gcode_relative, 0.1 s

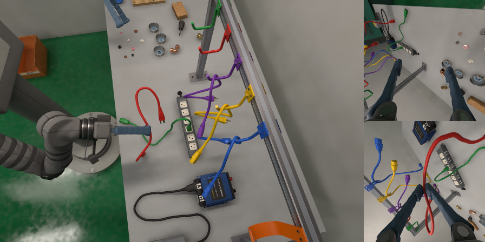R 598 -251 274, 90 7 -42, -42 34 -84, 6. L 489 265 232, 44 -55 -71, 1 79 -61, 124. Camera 685 -451 910, 5 34 -94, 100 -6 3

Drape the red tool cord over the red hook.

T1 G91 G1 X1.5 Y16.2 Z16.6 A-3.2 B-2.0 C1.6 S0.2
